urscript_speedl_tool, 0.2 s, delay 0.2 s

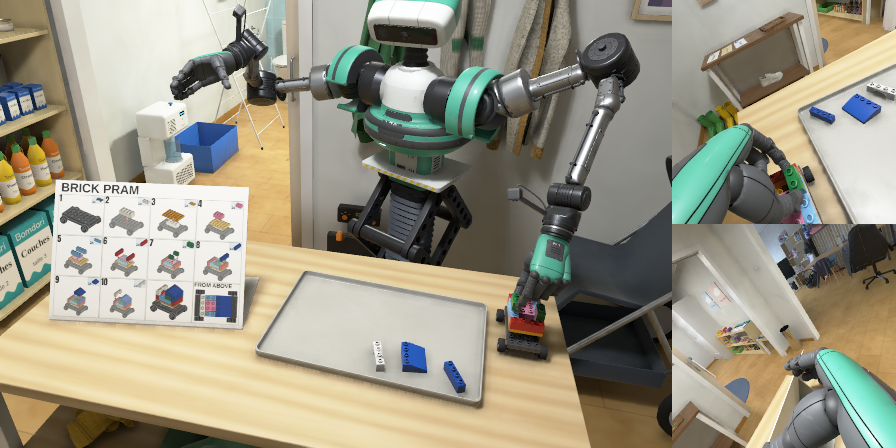R -299 296 1169, 6 34 -94, -100 3 -5, 96, tips 15 -12 123, 21 106 124, 4 106 125, -13 107 122, -28 104 102. L 380 620 828, -24 97 6, 24 0 97, 14, tips 18 -26 124, 17 -66 125, 7 -45 62, -10 -43 56, -22 -41 51. Camera 732, 1 48 88, 100 -2 0

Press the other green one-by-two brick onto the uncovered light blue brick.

speedl(in_tool([0.000, 0.000, 0.000, 0.00, 0.00, 0.00]), a=5) # right
rq_move(0) # right
set_thumb([0.000, 0.000, 0.000]) # right
set_index([0.000, 0.000, 0.000]) # right
set_middle([0.000, 0.000, 0.000]) # right
set_ring([0.000, 0.000, 0.000]) # right
set_little([0.000, 0.000, 0.000]) # right
speedl(in_tool([-0.004, -0.008, 0.010, 0.00, -0.06, -0.05]), a=5) # left
rq_move(255) # left
set_thumb([0.000, 0.000, 0.000]) # left
set_index([0.000, 0.000, 0.000]) # left
set_middle([0.000, 0.000, 0.000]) # left
set_ring([0.000, 0.000, 0.000]) # left
set_little([0.000, 0.000, 0.000]) # left
